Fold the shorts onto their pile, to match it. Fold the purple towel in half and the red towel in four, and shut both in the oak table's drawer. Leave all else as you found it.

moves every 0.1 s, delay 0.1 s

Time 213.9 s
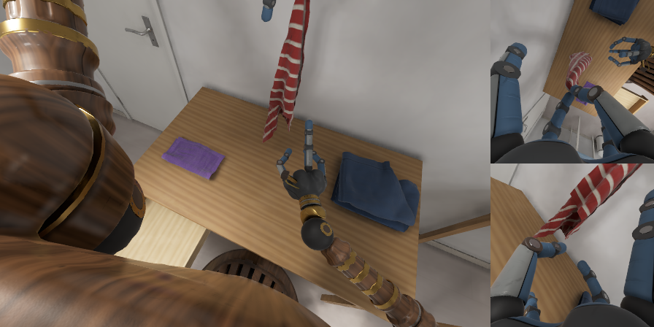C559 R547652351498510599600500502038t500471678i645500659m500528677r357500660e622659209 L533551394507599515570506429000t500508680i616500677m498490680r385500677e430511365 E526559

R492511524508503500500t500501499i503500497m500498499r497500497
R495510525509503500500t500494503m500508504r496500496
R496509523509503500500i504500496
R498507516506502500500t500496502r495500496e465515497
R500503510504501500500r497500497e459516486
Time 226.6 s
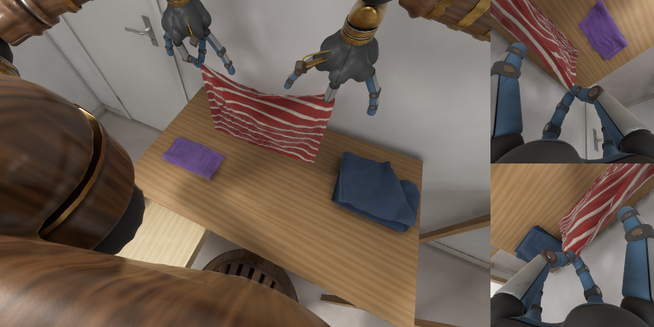C559 R558602361507598516543482589000t500496676i616500677m500510680r385500677e640549294 L464605407507599515458517411000t500508680i616500677m497490680r385500677e371559345 E526559

R503521495500499499500e502506499 L499519497501501500500e498512499
R503520497e501513501 L500518498
R503519499e501516501 L500518500
R504519504e502513500 L503517504
R507517509501500500500 L506517509501500499500
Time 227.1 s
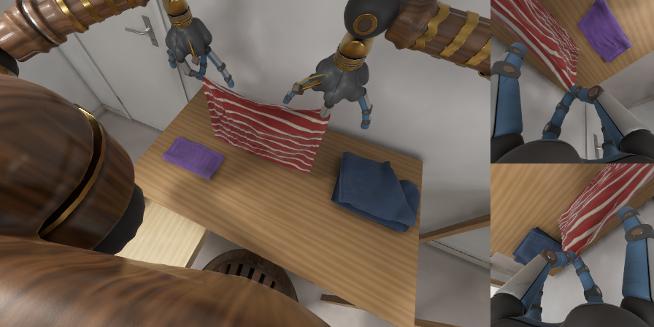C559 R559614360508598516542482589000t500496676i616500677m500510680r385500677e642555294 L463616407508598516457518412000t500508680i616500677m497490680r385500677e369565343 E526559

R508516513502500499500 L508516513502500499500
R509516516 L509516516
R509516517 L510515517502500500500
R509516517502500499500 L509515517502500499500e511509510
R508515516 L508515515502500499500e509508508
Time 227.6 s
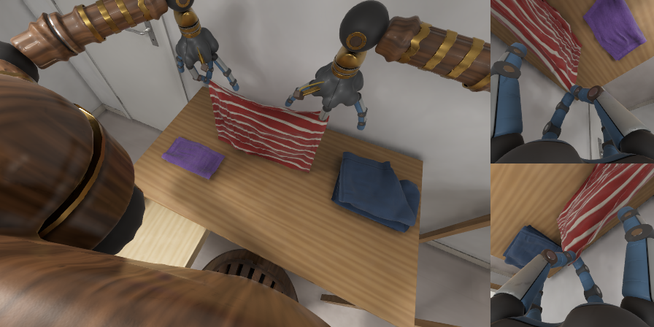C559 R564624368509598517542481589000t500496676i616500677m500510680r385500677e642560294 L467626415509598518457520412000t500508680i616500677m497490680r385500677e374571348 E526559

R507515514502500499500 L507515514502500499500
R508515514502500499500 L508514514502500499500
R508515514503500500500 L509515513503500499500
R509515514503500500500e499508501 L508515514
R509515514502500499500e497506503 L508514514502500499500e512508509
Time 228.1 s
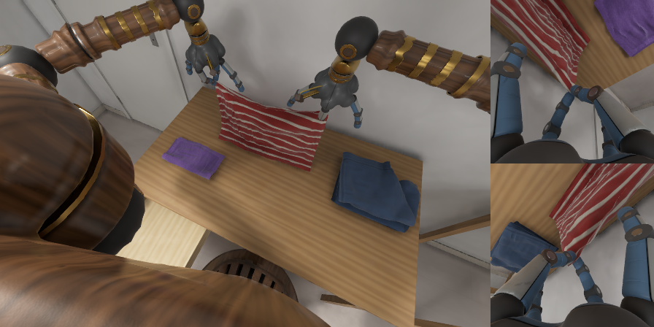C560 R568633378510597520542477588000t500496676i616500677m500510680r385500677e641566295 L472635424510597521458523412000t500508680i616500677m497490680r385500677e378576351 E526559

R508514514502500499500 L508514514502500499500
R507515514502500499500 L507515513503500499500
R508516514502500499500 L508515513
R508515514502500499500 L508514514502500500500
R508515514503500499500 L508515514502500499500
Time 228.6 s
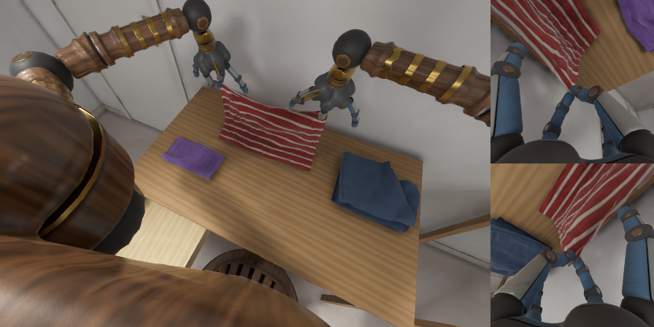C560 R572642386511597523542474587000t500496676i616500677m500510680r385500677e639570297 L476644433512597523458526413000t500508680i616500677m497490680r385500677e383581355 E526559

R508515514e495508504 L508515514503500499500
R508515513502500499500e495507504 L507515513503500499500
R508515514503500499500e494508504 L507515513e512508507
R507516514 L507515513502500499500e513508507
R507516514502500499500 L508514513503500499500e513508507
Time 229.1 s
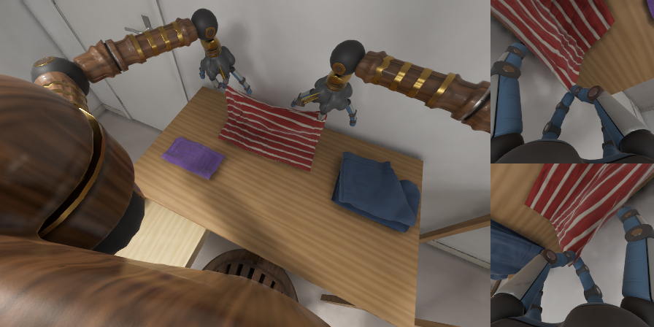C560 R576651395513596526541471586000t500496676i616500677m500510680r385500677e637574299 L480653441513596526458529414000t500508680i616500677m497490680r385500677e389586358 E526559

R508516513503500499500 L507515513
R508515513 L508515513502500499500
R508514512502500499500 L508514512503500499500
R507512511502500499500 L506512511
R504509508 L504508508
